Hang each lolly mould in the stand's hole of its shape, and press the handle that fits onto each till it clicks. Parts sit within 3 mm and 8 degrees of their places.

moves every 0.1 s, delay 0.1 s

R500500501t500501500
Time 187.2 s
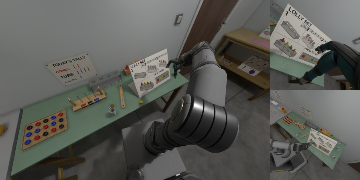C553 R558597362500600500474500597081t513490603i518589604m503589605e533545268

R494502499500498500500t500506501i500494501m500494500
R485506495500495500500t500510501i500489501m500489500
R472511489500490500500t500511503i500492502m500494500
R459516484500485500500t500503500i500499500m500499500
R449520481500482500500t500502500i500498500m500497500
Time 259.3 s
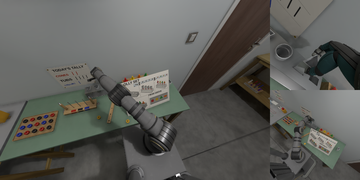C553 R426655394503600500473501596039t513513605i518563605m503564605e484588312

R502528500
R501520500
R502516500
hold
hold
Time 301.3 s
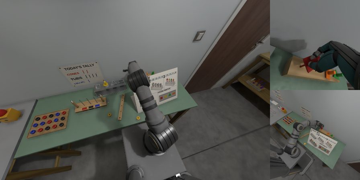C553 R497653418501600500508500600007t513530603i517549604m504552605e506574321

R500494501t500513495i500493497
Rt500512496i500494498
Rt500511496i499495498
Rt500510496m500494497
R500497499500499500500
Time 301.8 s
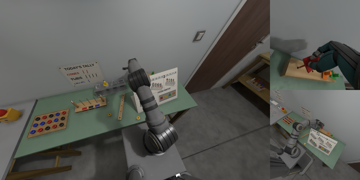C553 R497650418501600500508500600008t513530603i518549604m503552605e506572320

R497486497500495500500m501494498
R492475492500491500500t500513496i500493498m501494498
R480473481500487501500t500515494i500492497m501493497
R467479469500484501500
R456488460500483501500t500514495
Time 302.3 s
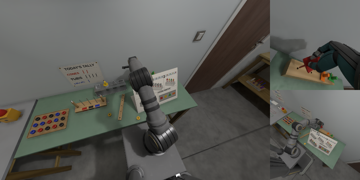C553 R495644415501600500500500600007t513530603i518549604m503552605e508568317

R452494456500483500500m500492497
R450497456500483500500t501515494
R449499458499483500500
R447499461499483500500t500514495
R444500466499483500500
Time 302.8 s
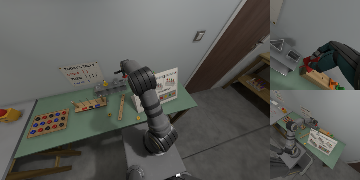C553 R475641398500600501476499597007t513531603i518549604m503551605e508560307

R441499472500482500500
R438499477500482501500t500513496i499494498
R437499484500482501500t500512496e483513504
R435500489499483501500t500511496i499495499m501493497
R434500496500483501500t500510497i500496499
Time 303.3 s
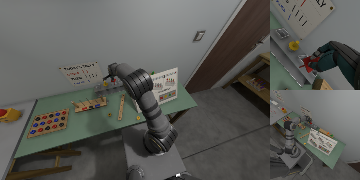C553 R451641387500600500453500588007t513530604i517549604m503551605e503561304

R434500501500483501500t500509497m501494497
R435500504500484501500t499507498i500497499
R438499506500484501500t499507498i500498499m501495498
R448499505500487501500t499506498
R461499505500490501500t499506498i500499499
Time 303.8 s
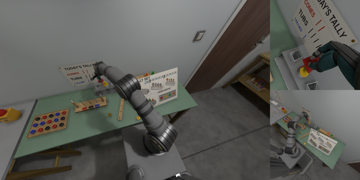C553 R423640386500600500433500574008t513529604i518549605m503551605e493574312

R478499503
Rt500508497i500498499
R498499501t500511496i499496499m500494497
Rt500513496i499495499m500493497
Rt500514495i499493498m501492496
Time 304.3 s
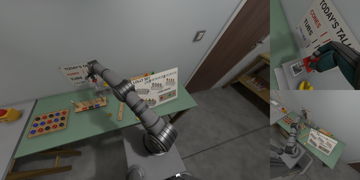C553 R413640387500600500427500568008t513530604i518549604m503552605e489586316

Rm501491496
Rt500512495i500494498m501492496
Rt500511496i500496498m500493497
Rt500510497i500496499
R502499501i500497499
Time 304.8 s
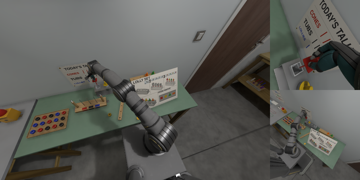C553 R413640387499600500427500568007t513530604i518549604m503551605e489586316

Rt500511496i500496499
Rt500510496
Rt499509497i499497499
Rt499508497i499498499
Rt499509497i499497499
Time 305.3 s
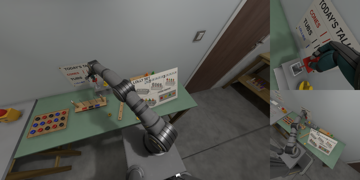C553 R413640387499600500427500568008t513530604i518549605m503551605e489586316

R501507500500499500500
R501519499499498501500t500511496i500496499
R501532499498497501500
R501540499
R501540500
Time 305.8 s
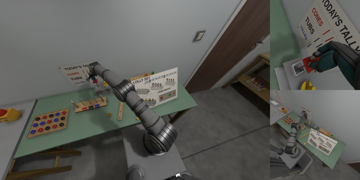C553 R413644387499600499426500567008t513530604i518549605m503551605e489587317

R501535500
R501526500
R501520500t499510497
R501514500
R501511500
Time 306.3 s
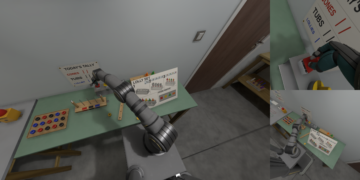C553 R413658387499600498425500566007t513530604i518549605m503551605e488592318

R501507500t499509497i500498499
R501507500t499508497
hold
Rt499510497
R501503500t500514495i499496499m501492497
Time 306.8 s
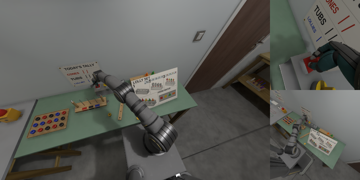C553 R413661387498600499425500566007t513530604i518548604m503551604e488594319

R501499500t500517493i499493497
R501495500t500518493m501491496
R501491501t500517493
R501490501i500494498
hold
R501496500t500515494i500495498
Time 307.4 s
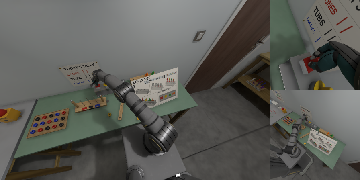C553 R413659387499600498425500566007t513531603i518548604m504551605e488593319

R501498500
Rt500514495i499495498
hold
hold
R501502500t500513495i500496499m500491496
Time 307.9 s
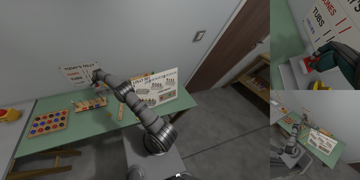C553 R413659387499600498425500566007t513530604i518548604m504551605e488592318

R501505500
R501508500
R501508500
hold
Rt499512496
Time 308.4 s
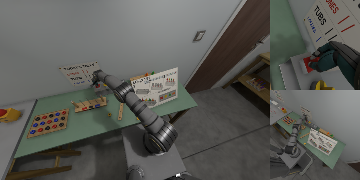C553 R413661387499600498425500566007t513530603i518548605m503551605e488593319

hold
Ri499497499
Rt499512496m501492497
Rt499511496
Rt499506498i500498499m501496498
Rt501500500i501500500m500499500
Rt500499500i500501500m500501500
Rt500498500i500502500m500501500
Rt499498500i500502500m500502500
Rt500497500i500503500m500503500
Rt499491500i500509500m500510500
Rt499486500i500512500m500513500
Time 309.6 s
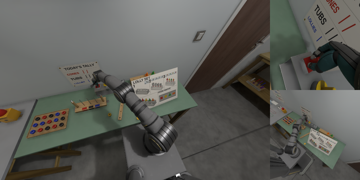C553 R413662387499600498425500566013t513527604i518551605m503554605e488593319

Rt499486500
Rt500494500m501507500
Ri500502501m501504501
Rm500498501
hold
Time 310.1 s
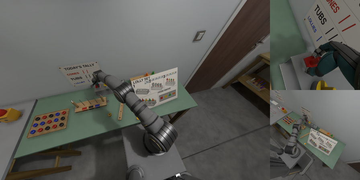C553 R413662387499600498425500566039t512514604i518563605m504567605e488593319

Rm500496500
R501491500
R501477500i500501500
R508465503500502500500
R521462507500505500500
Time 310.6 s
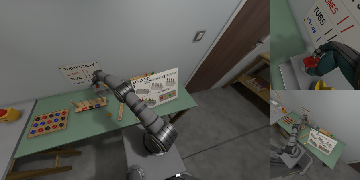C553 R413659387499600498425500566036t513515604i518563606m504564605e488592318

R537469513501509500500
R552481518500513500500
R561492521500516500500
R565498523500518500500
R566500523500518499500
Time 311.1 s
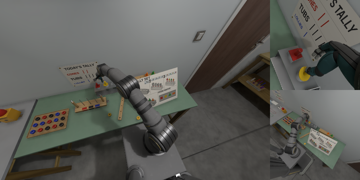C553 R427648392498600499434500575037t513515604i518564606m504564605e495579317

R567500524500518499500
R567500524500518499500
R567500524500518499500
R566500524500518499500
R566500524500518499500
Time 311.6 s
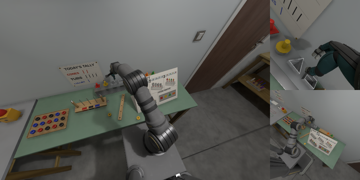C553 R455649402498600500456500590037t513515604i518564606m504564605e503571316

R566500524500518500500
R567501524500518500500
R566500524500518500500
R567501523500518499500
R566500523500518499500
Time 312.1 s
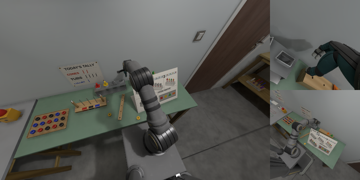C553 R482649412498600500480500598037t513515604i518564606m504564605e509569318

R566500523500518499500
R566500524500518500500
R566501524500518500500
R566501524500518500500
R566501524500518499500
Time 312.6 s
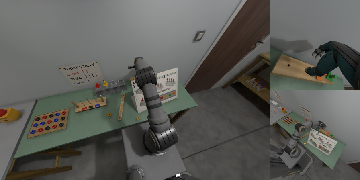C553 R509649422499600500506500600037t513515604i518564606m504564605e514572323

R566500524500518499500
R566500523500518499500
R564500522501517499500
R560501521501516500500
R550501518501513500500
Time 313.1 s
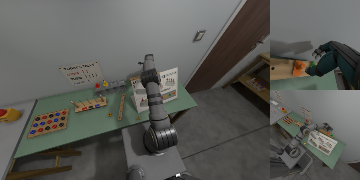C553 R536649432500600500531501595037t513515604i518564606m504564605e521581331

R535501512500510500500
R521500507
hold
hold
hold
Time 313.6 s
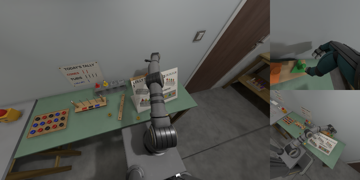C553 R550650437500600500544500590037t513515604i518564606m504564605e528590336

hold
hold
hold
R499500500
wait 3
R499513499
R499526498
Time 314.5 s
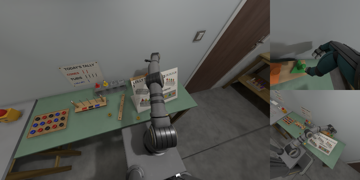C553 R550650437500600500544500590037t513515604i518564606m504564605e528591336

R499537498
R500539498
R500534499
R500528499
R500517500
